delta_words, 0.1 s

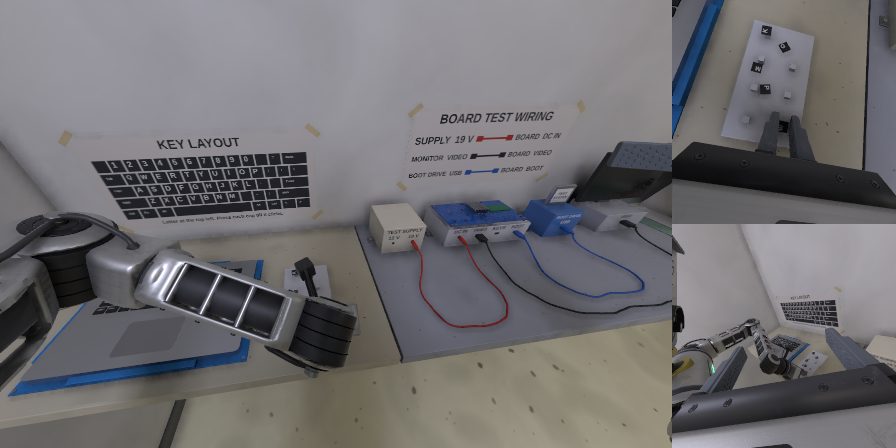R 220 54 135, -87 7 49, 50 11 86, 110. L -30 405 256, -8 81 58, 99 0 14, 15. Base. Camera 436, 0 57 82, 100 0 0

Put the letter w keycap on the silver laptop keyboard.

L up 6 close 2 B500500500
